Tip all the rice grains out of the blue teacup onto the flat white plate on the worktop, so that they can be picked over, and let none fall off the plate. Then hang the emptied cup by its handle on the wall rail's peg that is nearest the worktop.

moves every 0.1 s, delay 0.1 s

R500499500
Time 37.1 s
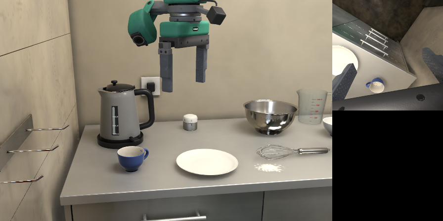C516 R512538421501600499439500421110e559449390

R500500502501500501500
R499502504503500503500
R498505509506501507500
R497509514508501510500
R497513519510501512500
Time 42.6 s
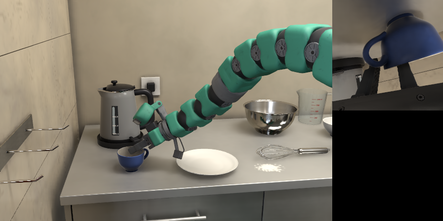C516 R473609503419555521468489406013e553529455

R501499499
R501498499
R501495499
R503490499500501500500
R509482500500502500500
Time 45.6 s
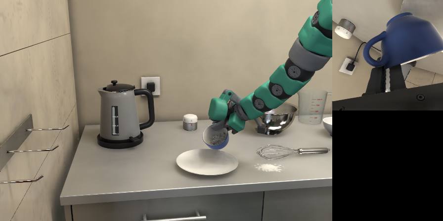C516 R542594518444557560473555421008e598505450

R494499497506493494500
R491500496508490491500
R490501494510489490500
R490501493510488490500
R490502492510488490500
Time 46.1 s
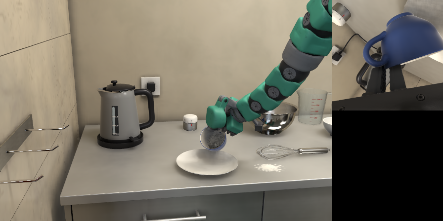C516 R537595515442557558496570428008e591504450

R490501492511488490500
R489502491511488490500
R491502491511488490500
R492501491511488490500
R491500489511488490500
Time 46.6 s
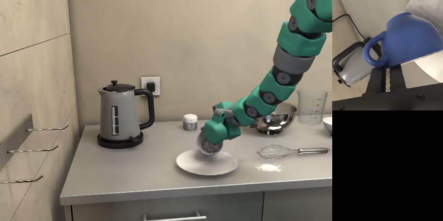C516 R532597511440556557522580445008e584505448

R492499489511488490500
R493499488512488490500
R494498488512488491500
R495498489512489491500
R496498490512489491500
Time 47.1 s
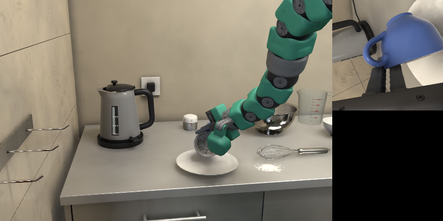C516 R527597505437554555547584471008e575505442

R496498491512489491500
R496498492512490491500
R497498492512491491500
R498498492512491492500
R498499492511490492500
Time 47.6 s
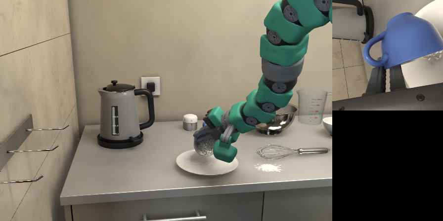C516 R525596500435552555564577504008e566508434

R499500492511491492500
R500500492512492493500
R500499493512492493500
R500499493512492493500e493510490
R501498493513492494500
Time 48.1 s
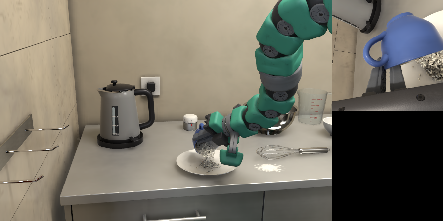C516 R525597496432549555571564531008e561513427

R501497494514492494500
R501494495514493495500
R501492495514494496500
R501491495513494497500
R502492495512495497500
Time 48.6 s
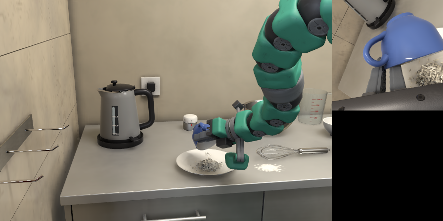C516 R525595493429541557570548553008e558519421

R502493497509497498500
R501495498506498499500
R500497499503499500500
R500498499e506491511
hold
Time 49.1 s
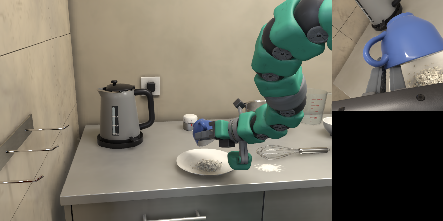C516 R525593492427536559569539561008e557521419

hold
hold
R501498500501500500500
R500497500
R499492498498500500500
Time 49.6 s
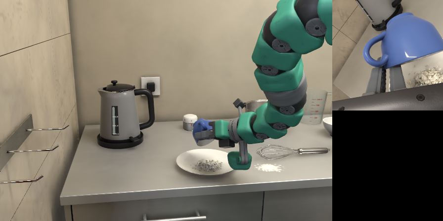C516 R526593492427536559569539561008e558520420

R497486494494500501500
R492477488490501501500
R486472482487501501500
R480471473485500502500
R476472468483501503500e499456482
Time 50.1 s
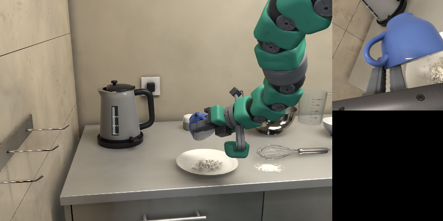C516 R521583486428544553569550553008e557508416

R471476463482501503500
R469479460482500502500
R467484457483500502500
R466487457484500502500
R465489457485500502500e498477488
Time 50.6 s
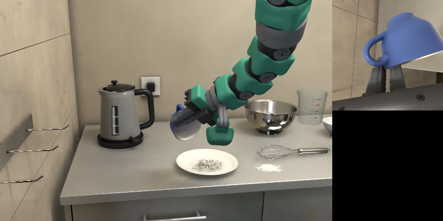C516 R505573465427557538568567532008e555487405

R465491458486500502500e498481491
R464493458486500502500
R463494458487500502500
R464496459488500501500
R463497459488500501500
